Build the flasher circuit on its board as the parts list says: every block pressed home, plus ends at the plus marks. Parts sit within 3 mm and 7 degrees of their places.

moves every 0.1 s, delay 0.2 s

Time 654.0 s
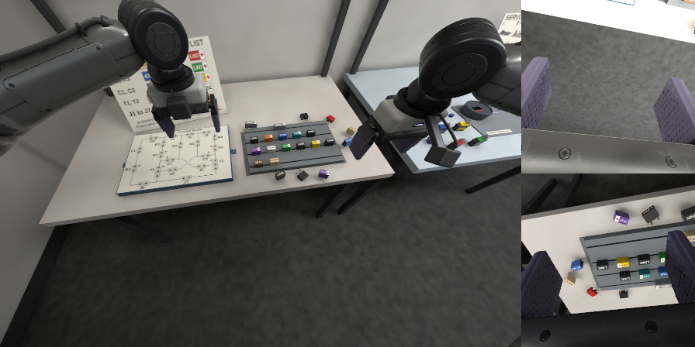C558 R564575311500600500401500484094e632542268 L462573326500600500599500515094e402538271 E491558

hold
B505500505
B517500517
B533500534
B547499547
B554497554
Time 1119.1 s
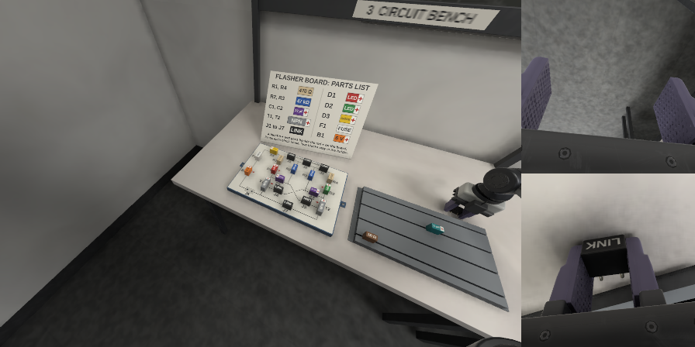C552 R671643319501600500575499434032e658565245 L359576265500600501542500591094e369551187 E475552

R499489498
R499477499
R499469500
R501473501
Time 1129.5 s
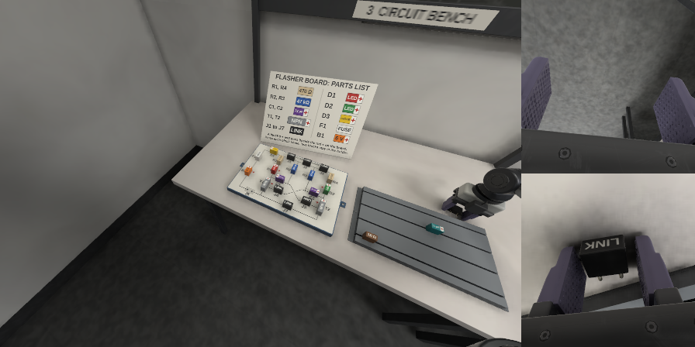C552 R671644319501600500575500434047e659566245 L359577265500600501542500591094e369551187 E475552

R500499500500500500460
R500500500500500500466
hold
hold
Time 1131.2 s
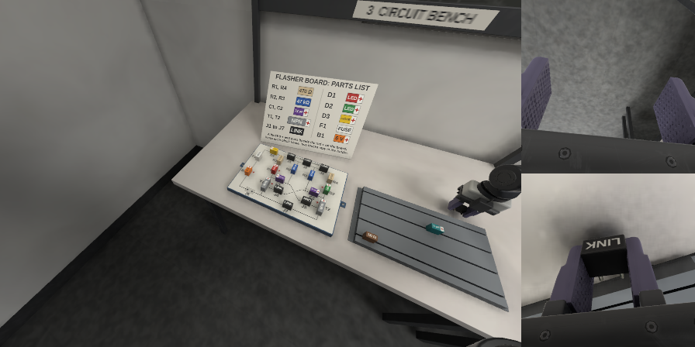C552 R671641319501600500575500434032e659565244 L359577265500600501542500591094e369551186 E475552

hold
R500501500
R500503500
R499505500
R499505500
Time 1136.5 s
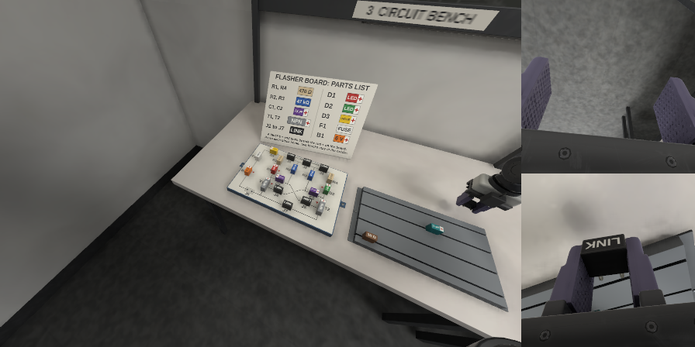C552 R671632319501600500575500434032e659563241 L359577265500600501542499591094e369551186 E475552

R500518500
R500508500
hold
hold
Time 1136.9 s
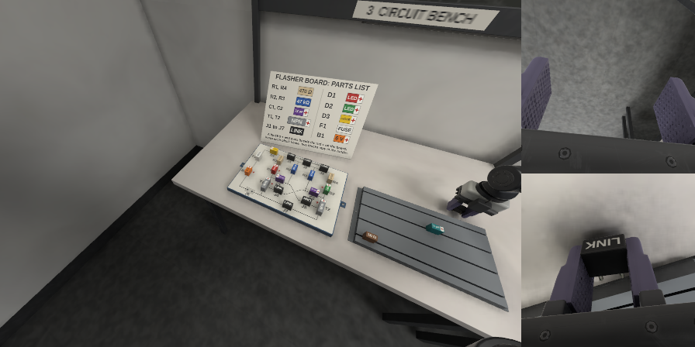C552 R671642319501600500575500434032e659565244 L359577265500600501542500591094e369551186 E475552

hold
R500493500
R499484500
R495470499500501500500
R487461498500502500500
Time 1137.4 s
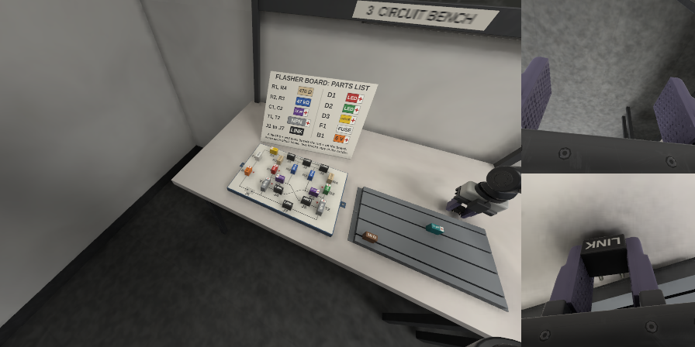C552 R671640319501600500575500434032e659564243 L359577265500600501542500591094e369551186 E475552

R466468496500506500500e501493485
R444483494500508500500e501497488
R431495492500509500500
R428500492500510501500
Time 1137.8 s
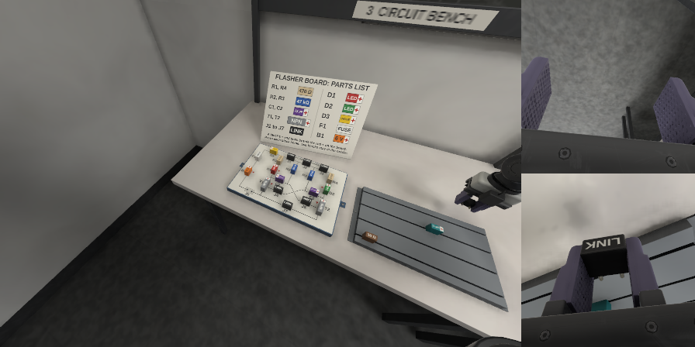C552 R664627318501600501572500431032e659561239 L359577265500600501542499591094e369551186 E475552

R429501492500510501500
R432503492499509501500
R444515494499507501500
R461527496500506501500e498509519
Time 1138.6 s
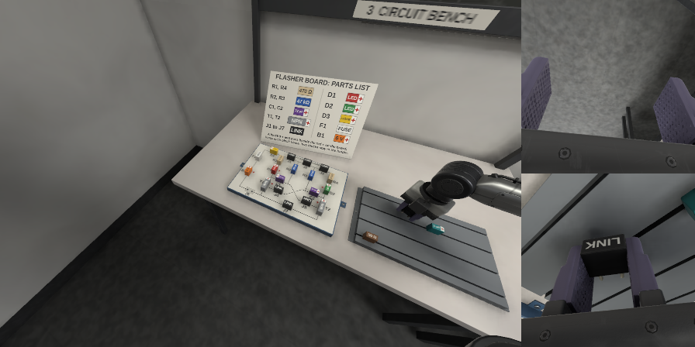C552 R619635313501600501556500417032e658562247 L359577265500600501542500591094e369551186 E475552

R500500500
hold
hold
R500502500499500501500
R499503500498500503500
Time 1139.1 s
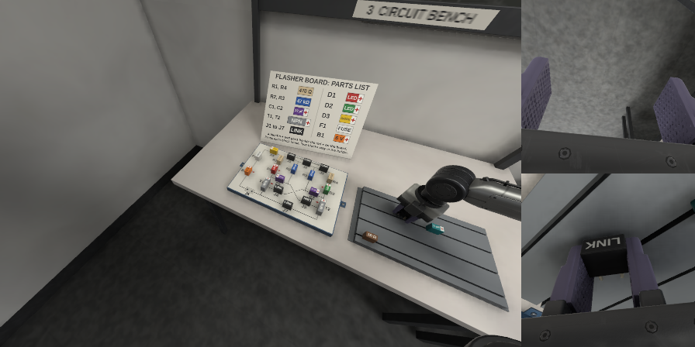C552 R619637313501600501556500417032e658562247 L359576265500600501542500591094e369551187 E475552

R499504500
R500504500
hold
hold
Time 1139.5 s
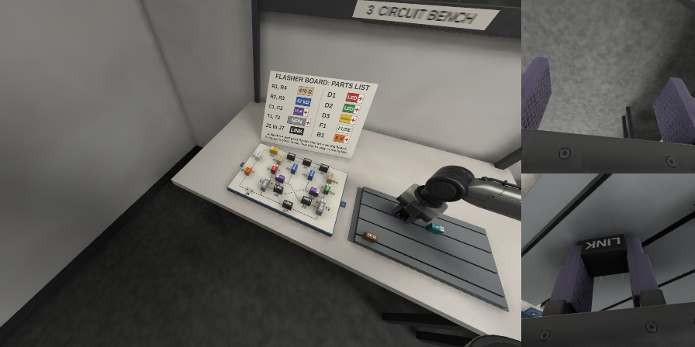C552 R618638313498600499556500417032e658563247 L359576265500600501542500591094e369551187 E475552

R500501500500500500510
hold
hold
hold
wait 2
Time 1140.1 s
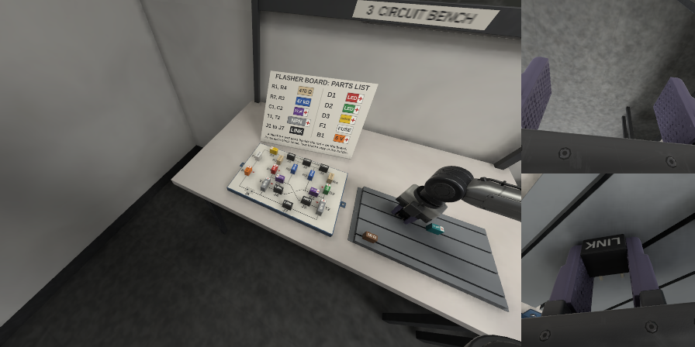C552 R618639313498600499556500417041e658563248 L359577265500600501542500591094e369551187 E475552

R500499500
R500493500
R500486500499500501500
R501478501496500505500
R503474502493500510513
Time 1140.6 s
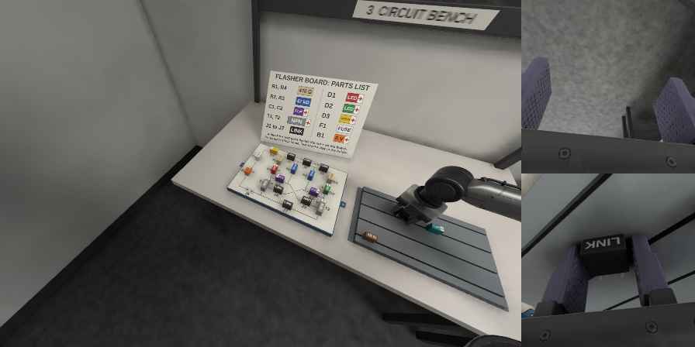C552 R618638313498600499556500417042e658562247 L359576265500600501542500591094e369551187 E475552

R505476503487500520500
R507481505481500529500e499511511
R510488507478500533500e497515521
R511492509479500533500
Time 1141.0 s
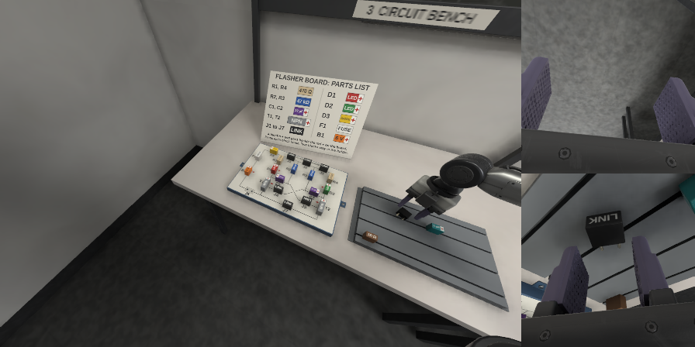C552 R620627313478596485556500417042e658564247 L359576265500600501542500591094e369551187 E475552

R513499509482500528500
R514503509486500521500
R510509506492500511500
R506512504
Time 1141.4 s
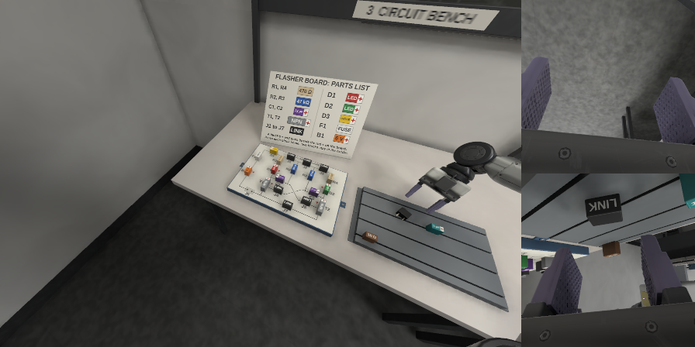C552 R624625317444574462556500417055e656568256 L359577265500600501542500591094e369551186 E475552

R503509501
hold
R500501500
hold
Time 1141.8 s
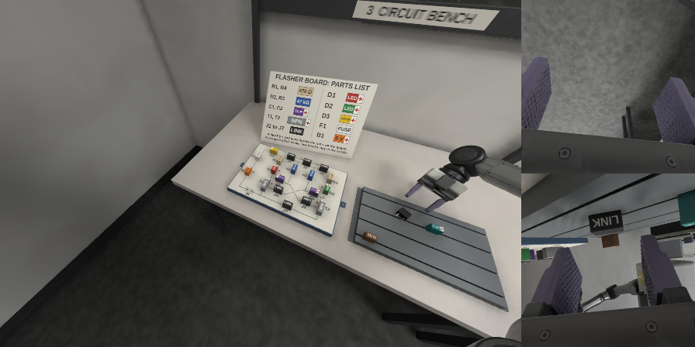C552 R627628319437565457556500417055e654570262 L359577265500600501542500591094e369551186 E475552

hold
hold
R497503498500500500492
R493507495
R488511492500501500500
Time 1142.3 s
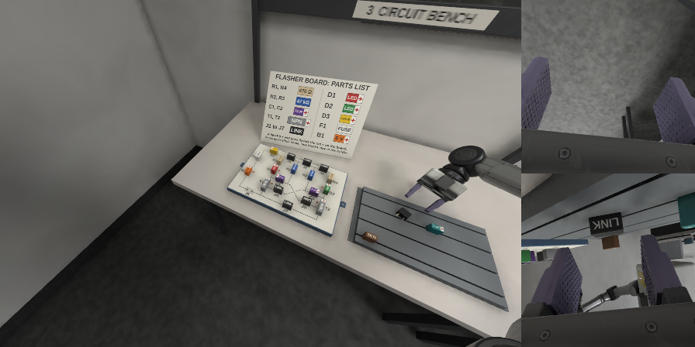C552 R627629319437565457556500417055e654570262 L359577265500600501542500591094e369551186 E475552

R486514491
R488513491
R491509494
R495505497
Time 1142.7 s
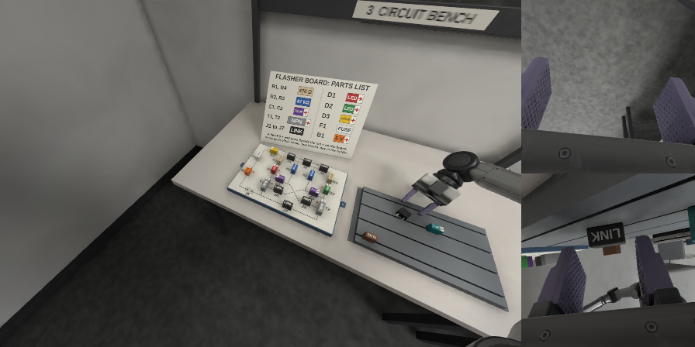C552 R622634315437565458555500417047e655570260 L359577265500600501542500591094e369551186 E475552

R498502499500500500460
R499500500500500500460
R500500500500500500460
R500500500500500500460
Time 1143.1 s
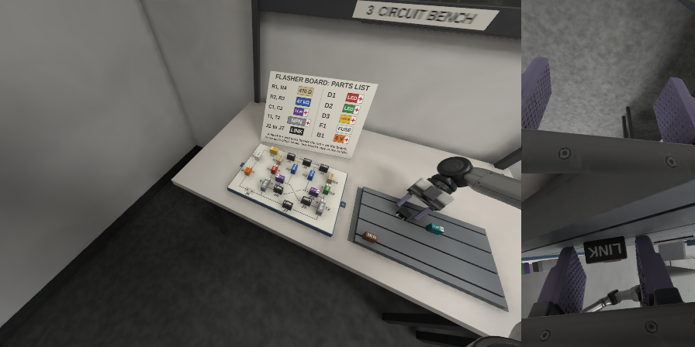C552 R621635314437565458555500417045e655570260 L359577265500600501542500591094e369551187 E475552

hold
hold
R500499500
R500493500
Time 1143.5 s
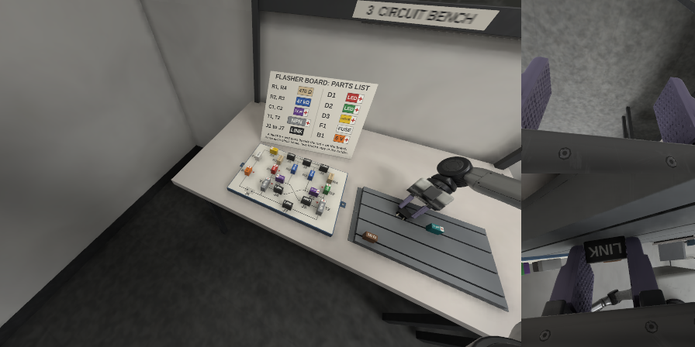C552 R621635314437565458555500417032e655570260 L359577265500600501542500591094e369551186 E475552

R499485500
R496472500500500499500
R489463502502499498500
R469470504505496493500
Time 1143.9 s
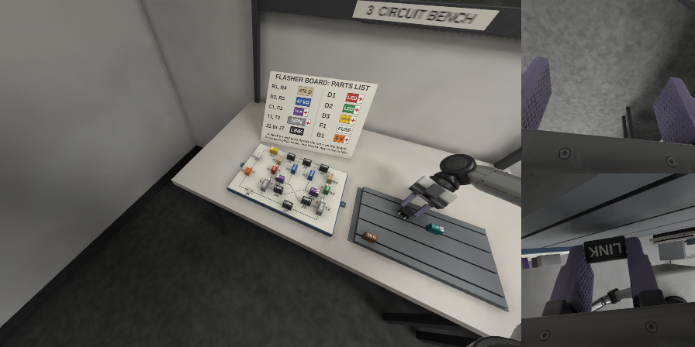C552 R620629314437565458555500417032e655568258 L359577265500600501542500591094e369551187 E475552

R449485507509494487500
R436496509512493483500
R434501510514493482500
R435503510515492482500
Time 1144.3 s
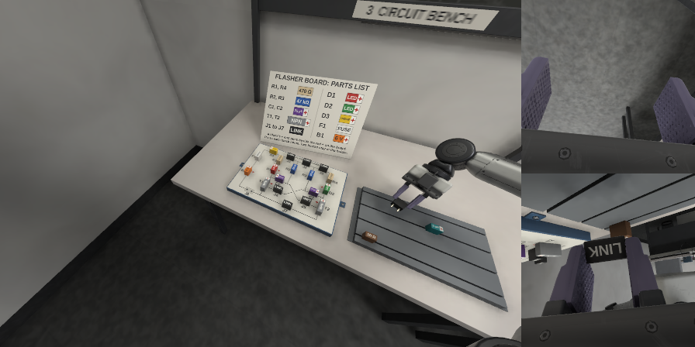C552 R602621317452579462561499421032e655568260 L359577265500600501542500591094e369551187 E475552

R436503511516492482500
R435502512517492483500
R434501512517492483500e465515557
R435501511517492484500
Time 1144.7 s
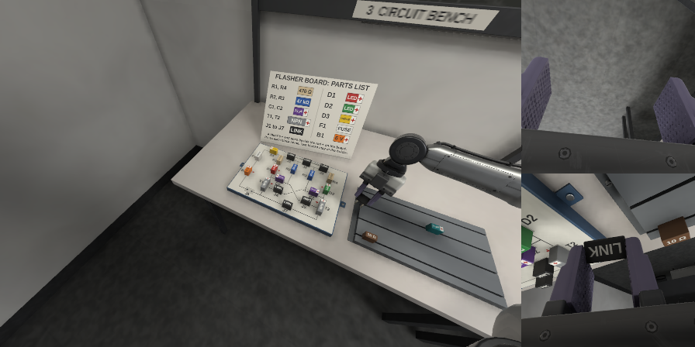C552 R578622320476594476569499427032e650572272 L359577265500600501542500591094e369551187 E475552

R435501512518492484500
R435502512518492484500
R434500511519492485500
R434500512519492486500e424503547
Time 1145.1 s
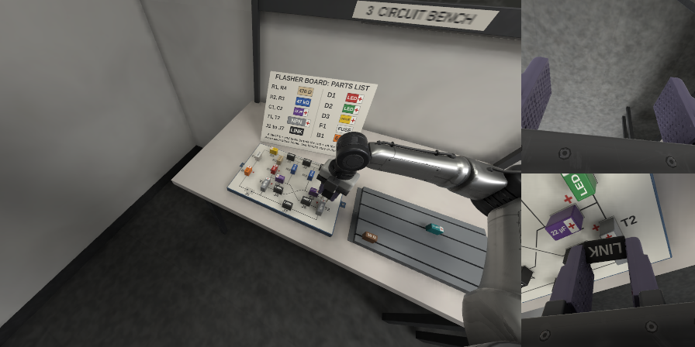C552 R548623326503600503578499437032e625579302 L359577265500600501542500591094e369551187 E475552

R434500512519492486500e420497540
R434499512520492486500e418482533
R433498511521491487500e414468525
R434498512520491488500e415461515
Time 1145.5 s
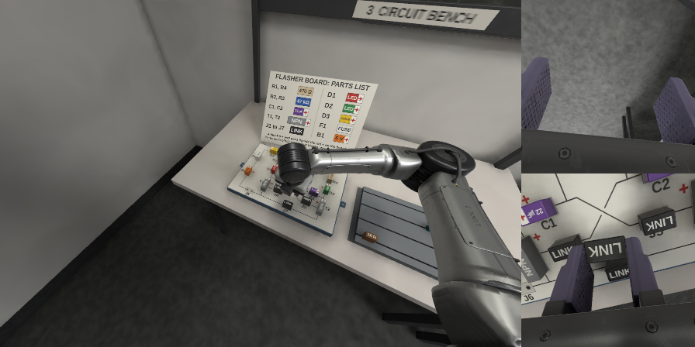C552 R520623330521593531584499446032e592578319 L359577265500600501542500591094e369551187 E475552

R437500511518493490500e416467505
R447509509513495494500e432487499
R460518506507497497500
R479521503
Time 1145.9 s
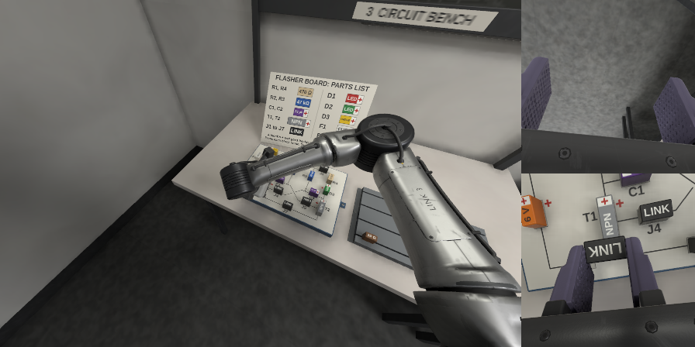C552 R495626338530578556588500453032e559569324 L359580270500600500543500590094e368554191 E475552

R493518501
R500511501
hold
hold
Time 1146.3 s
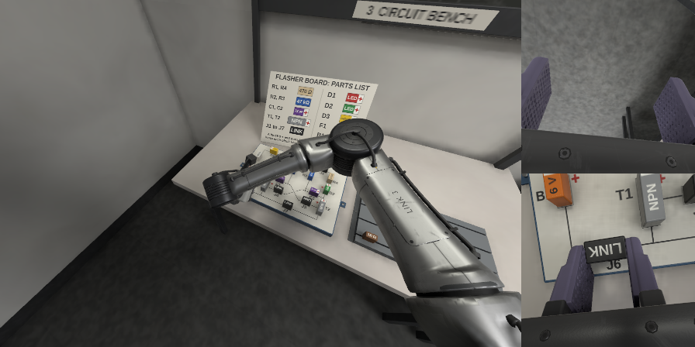C552 R488630335529576558589500455032e552570321 L359577265500600501542500591094e369551187 E475552

hold
R501502500
R501504500
R501506500
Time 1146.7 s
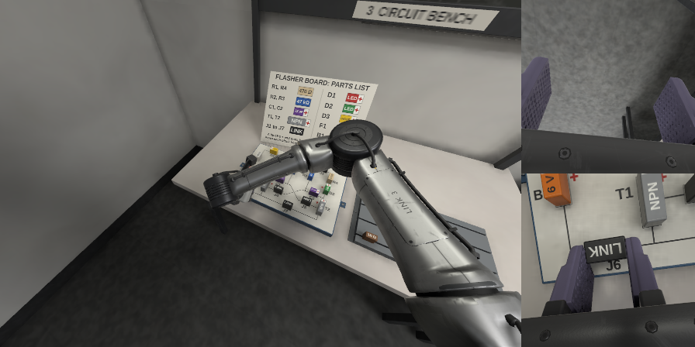C552 R488630335529576558589500455032e552570321 L359577265500600501542500591094e369551186 E475552

R500506500
R500506500
R500506500
R500507500
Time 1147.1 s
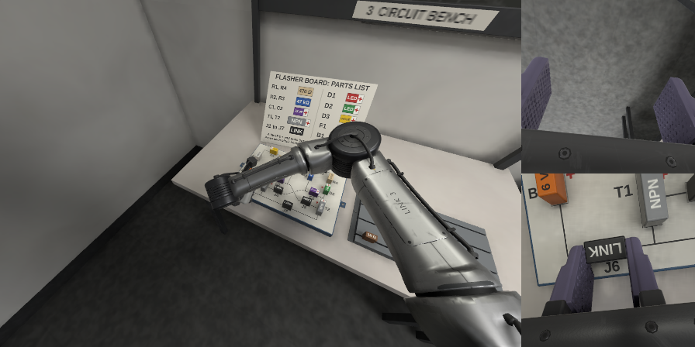C552 R489632336529576558589500455032e552571321 L359577265500600501542500591094e369551186 E475552

R500506500
R500506500
R501506500
R501507500
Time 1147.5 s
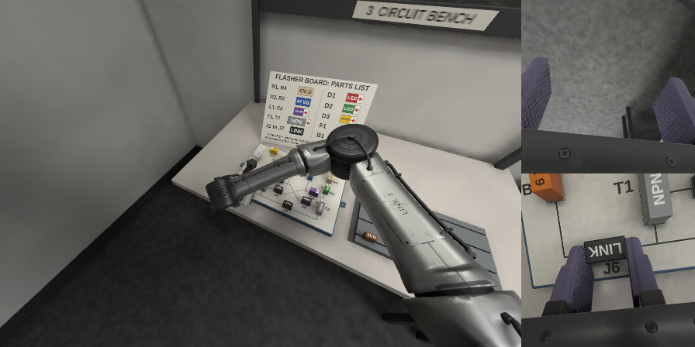C552 R489635336529576558589500455032e551573321 L359577265500600501542500591094e369551186 E475552

R501510500
R501512500
R501514500
R501516500
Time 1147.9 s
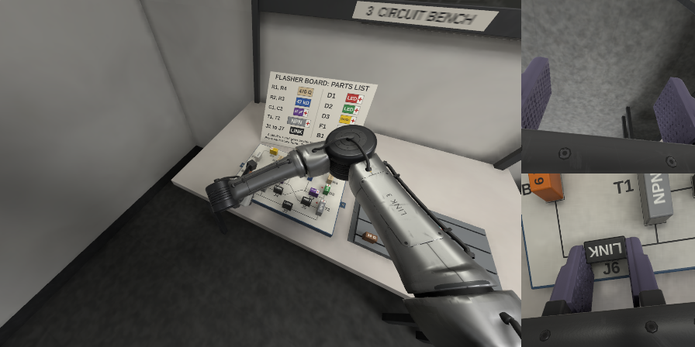C552 R489635336529576559589500455032e551574321 L359577265500600501542499591094e369551186 E475552

R500500499499500500500
hold
hold
hold
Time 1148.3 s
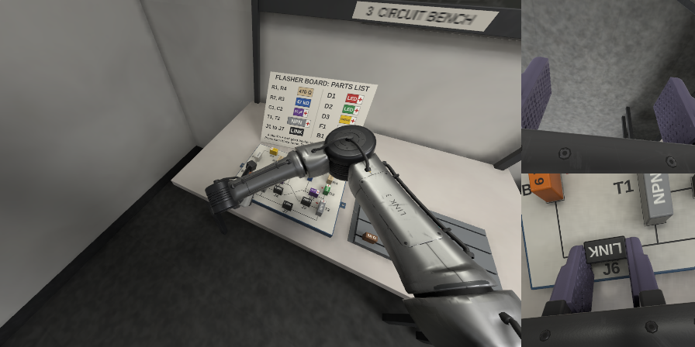C552 R489635335529575559589500455032e551574321 L359577265500600501542500591094e369552186 E475552

hold
hold
R500500500498499500510
hold
hold
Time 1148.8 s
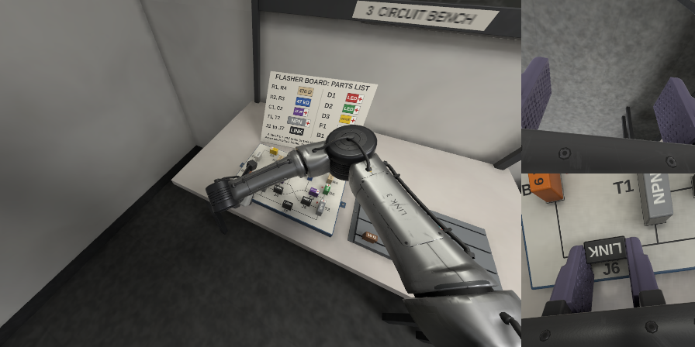C552 R489635336529575559589500455032e551574321 L359577265500600501542499591094e369551186 E475552

hold
hold
hold
R500497500
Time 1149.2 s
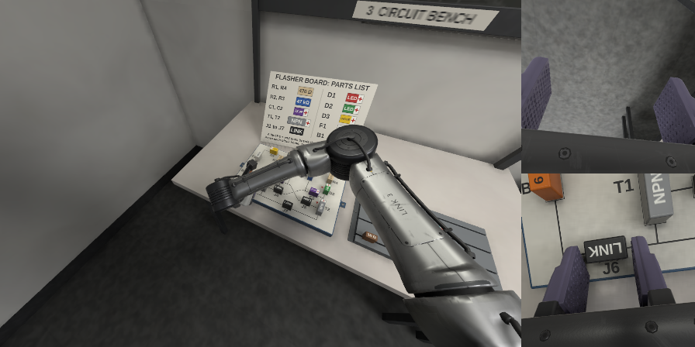C552 R489635336529576558590500456042e552574321 L359577265500600501542500591094e369551187 E475552

R500491500
R500480500498500501500
R499467499492500504500
R498456495484501508500
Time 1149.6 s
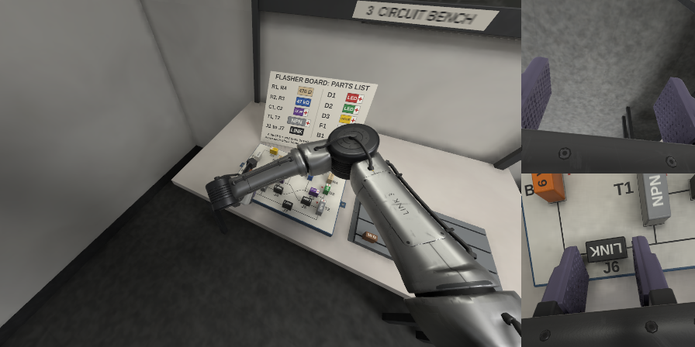C552 R489631336528577557590500456042e553571322 L359577265500600501542500591094e369551187 E475552

R494449489473501513500
R491448484466500517500
R490453481467500517500
R491463482474500513500e510495500
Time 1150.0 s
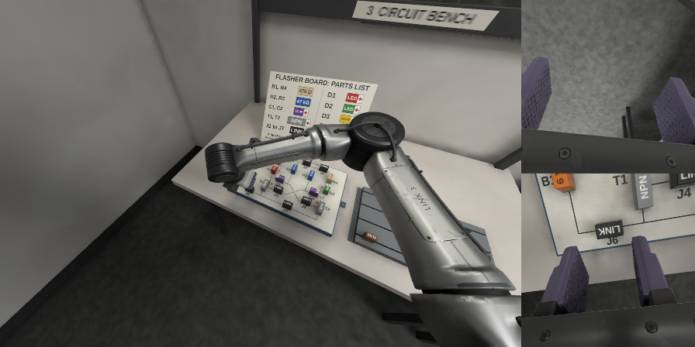C552 R486612331514595527590499455042e561565322 L359577265500600501542499591094e369551186 E475552

R493475486484500508500e503496500
R495485492492500504500e500497500
Re499499500
R499499499
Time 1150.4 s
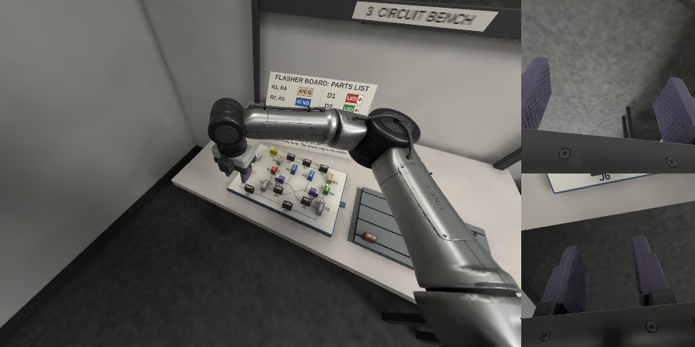C552 R484602329501600502589500455042e564566325 L359580270500600501543499590094e368554191 E475552

R500500499499500500500
hold
hold
hold
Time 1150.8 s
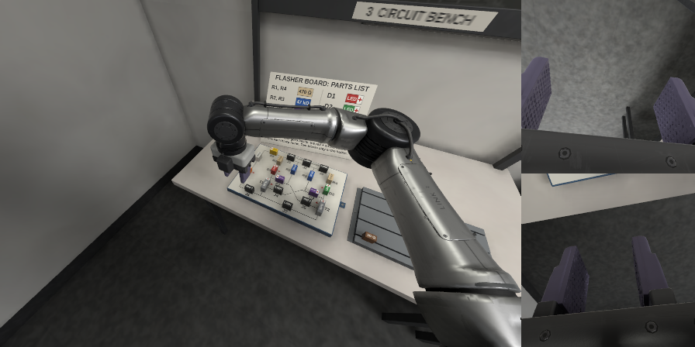C552 R484602329501600500589499455042e564566325 L359580270500600501543500590094e368554191 E475552

hold
hold
hold
hold
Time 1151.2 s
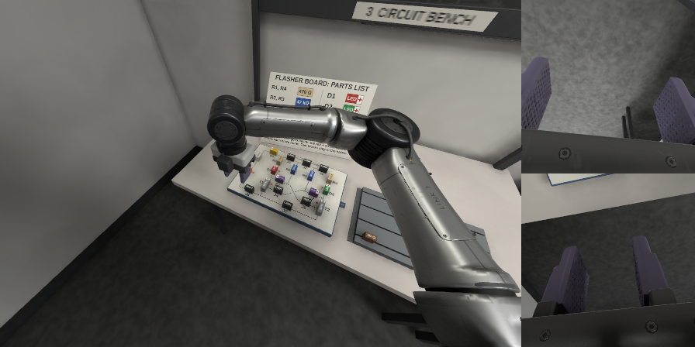C552 R484602329501600500589499455042e564566325 L359580270500600501543500590094e368554191 E475552

hold
hold
hold
hold
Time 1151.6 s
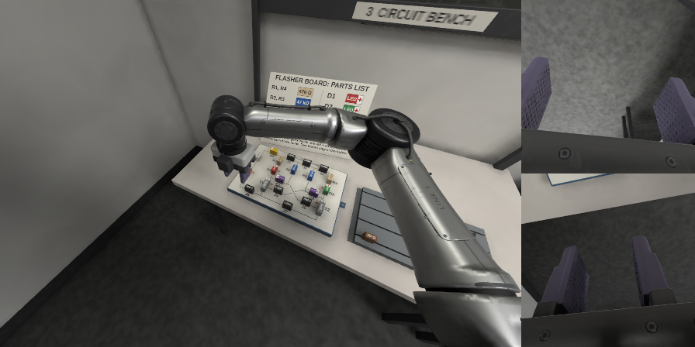C552 R484602329501600500589499455042e564566325 L359580270500600501543500590094e368554191 E475552

done
